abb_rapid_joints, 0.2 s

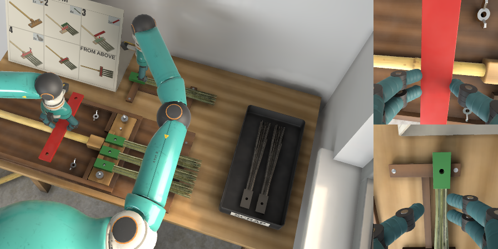R joints 119 45 -73 46 93 -97 39, 678 -193 75, -1 1 -100, 98 -19 -1, 28, tips 0 -23 145, 12 22 146, -12 22 147. L joints 128 50 -79 107 -76 93 -18, 450 50 83, 2 9 -100, -22 -97 -9, 33, tips 0 25 145, 12 -24 146, -12 -25 146. Torso joints 360. Base. Camera -141 -347 1269, 47 0 -88, 7 -100 4
T_ROB_R: MoveAbsJ [119.4,45.1,-72.8,46.4,92.9,-97.3,39.3], vmax, fine, tool0;
T_ROB_R: g_MoveTo 27.8;
T_ROB_R: Set_thumb [0.0,-23.2,145.1];
T_ROB_R: Set_index [11.5,21.6,146.5];
T_ROB_R: Set_middle [-11.5,21.7,146.9];
T_ROB_L: MoveAbsJ [128.5,50.0,-79.4,107.3,-76.3,92.5,-17.7], vmax, fine, tool0;
T_ROB_L: g_MoveTo 32.7;
T_ROB_L: Set_thumb [0.0,25.3,144.9];
T_ROB_L: Set_index [11.5,-24.4,146.1];
T_ROB_L: Set_middle [-11.5,-24.7,146.0];
Set_torso [360.2];
Set_base [0.0,0.0,0.0];

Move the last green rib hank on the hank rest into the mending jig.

T_ROB_R: MoveAbsJ [118.9,43.8,-73.0,44.8,92.3,-95.9,40.0], vmax, fine, tool0;
T_ROB_R: g_MoveTo 27.6;
T_ROB_R: Set_thumb [0.0,-23.3,145.1];
T_ROB_R: Set_index [11.5,21.7,146.4];
T_ROB_R: Set_middle [-11.5,21.8,146.9];
T_ROB_L: MoveAbsJ [128.4,50.0,-79.4,107.3,-76.4,92.5,-17.7], vmax, fine, tool0;
T_ROB_L: g_MoveTo 17.9;
T_ROB_L: Set_thumb [0.0,10.2,139.8];
T_ROB_L: Set_index [11.5,-11.6,142.3];
T_ROB_L: Set_middle [-11.5,-13.3,143.0];
Set_base [-0.1,0.0,0.0];
